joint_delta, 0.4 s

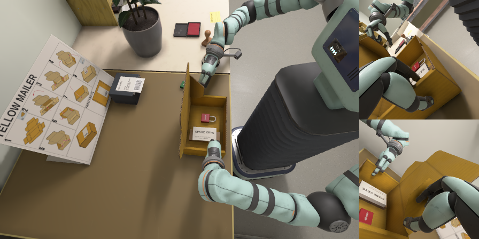R joints 34 45 -32 117 68 -49 16, 472 -65 139, 30 40 -86, 52 69 51, 21, tips 13 16 104, 13 63 105, 5 36 63. L joints 40 34 -20 80 126 -109 -36, 473 157 56, -2 -20 -98, 17 96 -20, 16, tips 13 -19 104, 13 -60 106, 6 -35 61. Torso joints 317. Base. Camera 568 319 680, 1 -44 -90, -99 12 -7

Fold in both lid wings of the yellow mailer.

R453601535527594559420486t501511498i501490498m500500497 L532542499529556494559506t500503500i500496500m499498509 B500500500
